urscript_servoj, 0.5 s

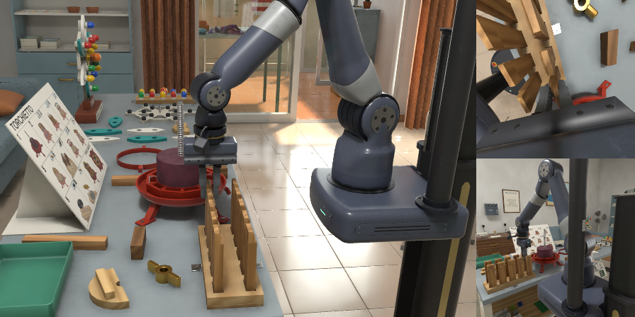R joints -14 32 101 0 47 104, 440 97 125, 0 0 -100, 100 1 0, 15. Torso joints 517. Base. Camera 516 1128 587, -12 -93 -35, -99 12 2
servoj([-0.2508, 0.5504, 1.7655, -0.0027, 0.8257, 1.8119])
rq_move(220)
set_torso([0.517])
set_base([0.000, 0.000, 0.0000])

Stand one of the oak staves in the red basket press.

servoj([-0.2497, 0.4196, 1.7031, -0.0029, 1.0196, 1.7219])
rq_move(255)
set_base([0.000, 0.000, 0.0006])
